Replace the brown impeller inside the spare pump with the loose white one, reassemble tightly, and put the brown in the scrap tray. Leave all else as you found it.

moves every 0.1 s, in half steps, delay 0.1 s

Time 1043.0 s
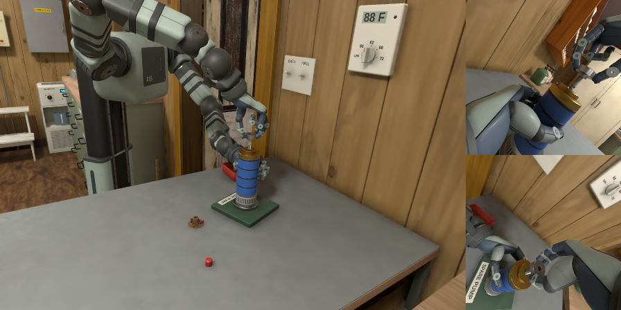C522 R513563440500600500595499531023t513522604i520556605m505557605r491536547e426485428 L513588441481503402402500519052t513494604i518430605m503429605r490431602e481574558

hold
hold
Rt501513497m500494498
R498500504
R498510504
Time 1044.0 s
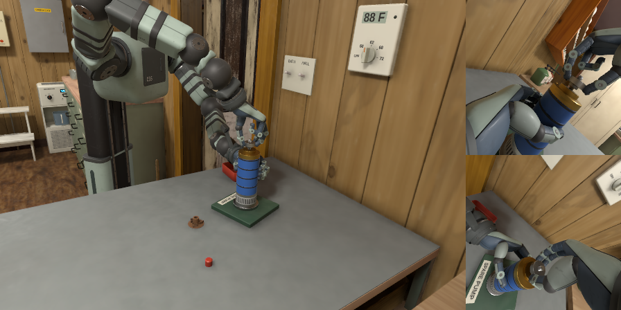C522 R513567440501600500595499531023t512521604i520556605m505557605r491536547e427487427 L513588441481503402402500519052t513494604i518430605m503429605r490431602e481574558

Rt502511498i499495499m500495499
Ri499494499
Rt502510498i499495499m500496499
Rt501503499i500498499m500498499
R498498504t500499500i500500499m500500499
hold
R500498506t500499500i500501500m500501500
R506498519t500499500m500501500
R513498534t500497500i500503500m500503500
R524496537t501494499i500507500m500507500r500499502
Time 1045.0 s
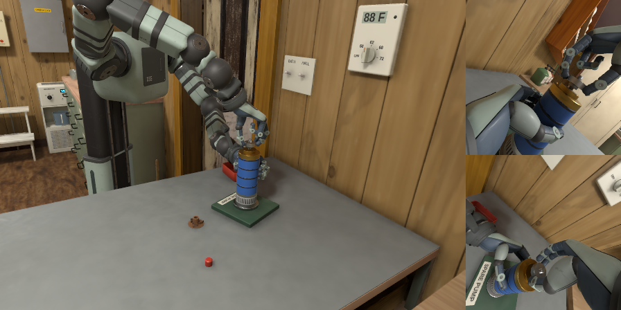C522 R514567443500600500595500531031t511515605i521558605m505559605r491536547e429486428 L513588441482503402402500518052t513494604i518429605m503429605r490431602e481574558

R535498528t502492499i500510500m500509500r500499504
R539498514t502492499i500510500m500509500r500499504
R535498501i499506501r501499505
R531498489t499499500r501499504
R523498480t496501500
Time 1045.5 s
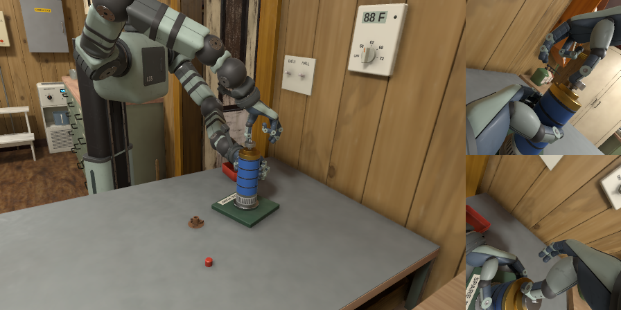C522 R524567446500600501595500531054t519504604i520570606m505570605r492534554e437488432 L514588441481503402402500519052t513494604i518429605m503429605r489430602e481574558

R512498471t493502501r500500502
R500500466t490501501
R484502469t490498500
R473502475t492495500
R467500489t496493500
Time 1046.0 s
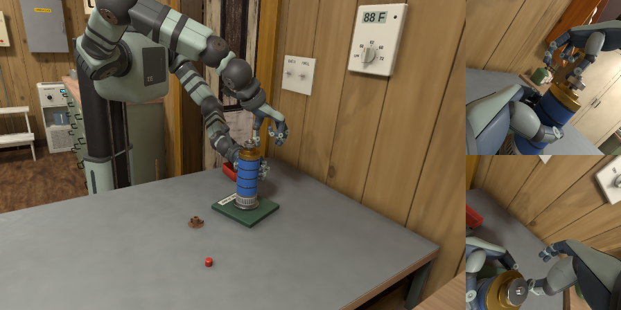C522 R524567439501600500595499531046t509512604i520570606m505571605r492534556e436489431 L513588441481503402402500519052t513494604i518429605m503429605r489430602e481574558

R466500500t499493500
R471500512t502494500
R477500522t504496500
R488498529t505499500
R498498531t505501500
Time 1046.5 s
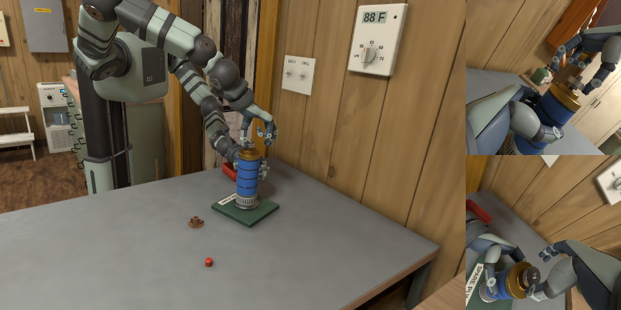C522 R517568441501600500595499531055t508503604i520570606m505571605r492534556e431487429 L513588441481503402402500519052t513494604i518429605m503429605r489430602e481574558

R511496531t506503500e517504507
R519496525t505505500
R526498515t504507500
R528498502t501508500
R525500492
